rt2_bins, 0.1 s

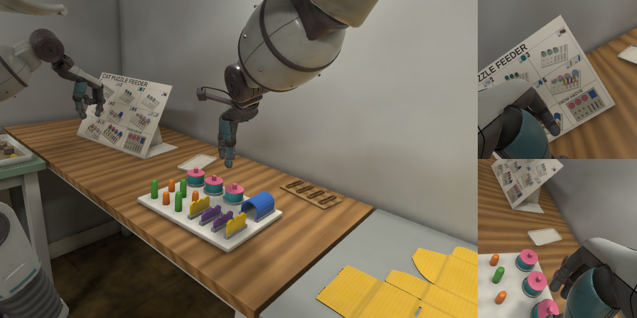R 382 -374 169, 2 1 -100, 87 50 2, 34, tips 21 31 153, 33 86 155, 9 85 154. L 488 213 173, 0 0 -100, -99 12 0, 20, tips 22 -30 153, 23 -86 155, 9 -54 92. Base. Camera -370 -705 473, 87 35 -35, 40 -91 8

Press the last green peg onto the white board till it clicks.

0 129 121 133 128 129 130 182 128 128 128 128 128 128 128 128 128 128 128 128 128 128 128 213 128 128 128 128 128 128 128 128 128 128 128 128
